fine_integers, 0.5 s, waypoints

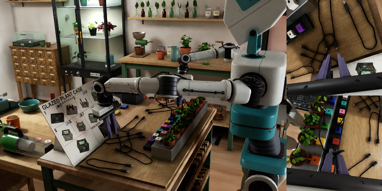R 471 -170 96, -4 47 -88, 100 8 0, 11. L 624 317 95, 0 -21 -98, 31 93 -20, 21. Base. Camera -57 1386 721, 41 -85 -33, -90 -43 -3
47120,-16974,9555,-18630,-20122,-4647,1138,62385,31707,9542,4862,30480,-3245,2150,0,0,0

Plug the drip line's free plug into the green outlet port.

47107,-16972,9557,-18628,-20118,-4650,0,62612,31622,6703,4892,30437,-3179,2150,-5,-1,0
